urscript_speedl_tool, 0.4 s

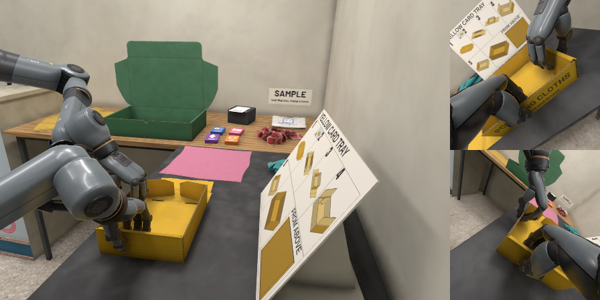R -206 408 527, 0 100 6, 16 -6 98, 16, tips 17 38 121, 26 70 124, 6 71 124, -15 70 121. L -242 407 669, -5 100 0, -98 -5 21, 0, tips 17 -38 123, 24 -52 123, 6 -52 123, -13 -50 120. Base. Camera 444, 0 35 93, 100 -1 0

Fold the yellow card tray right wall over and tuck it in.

speedl(in_tool([-0.002, -0.007, -0.005, -0.19, 0.00, -0.01]), a=5) # right
rq_move(253) # right
set_thumb([0.000, 0.000, 0.000]) # right
set_index([0.000, 0.000, 0.000]) # right
set_middle([0.000, 0.000, 0.000]) # right
set_ring([0.000, 0.000, 0.000]) # right
speedl(in_tool([0.000, 0.000, 0.000, 0.00, 0.00, 0.00]), a=5) # left
rq_move(255) # left
set_thumb([-0.003, 0.000, 0.000]) # left
set_index([0.000, -0.003, 0.002]) # left
set_middle([0.000, 0.000, 0.000]) # left
set_ring([0.000, 0.000, 0.000]) # left
set_base([0.000, 0.000, 0.000])
